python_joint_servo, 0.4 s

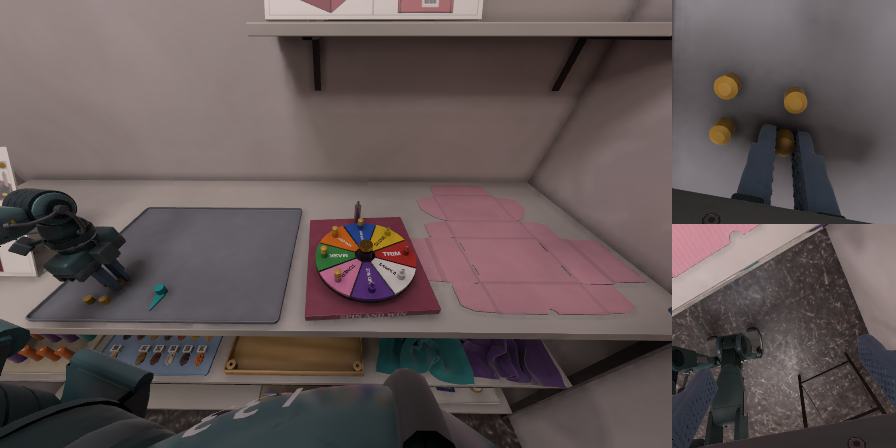R joints -6 108 18 114 -69 93 -152, 352 -398 1052, 0 0 -100, 0 -100 0, 110. L joints 96 106 -106 98 -93 81 -83, 275 590 869, 0 0 -100, 97 25 0, 14. Torso joints 363. Base. Head 16 40. Camera 111 23 1300, 74 21 -64, 27 -96 0
right.servo_j([-0.104, 1.886, 0.312, 1.984, -1.203, 1.623, -2.653])
right.gripper.move(0.110)
left.servo_j([1.681, 1.854, -1.842, 1.718, -1.627, 1.410, -1.445])
left.gripper.move(0.014)
torso.move(0.363)
base.move(0.000, 0.000, 0.000)
head.move(0.275, 0.698)

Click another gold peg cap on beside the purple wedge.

right.servo_j([-0.102, 1.889, 0.315, 1.981, -1.198, 1.627, -2.654])
left.servo_j([1.712, 1.862, -1.820, 1.726, -1.630, 1.462, -1.446])
left.gripper.move(0.000)
torso.move(0.360)
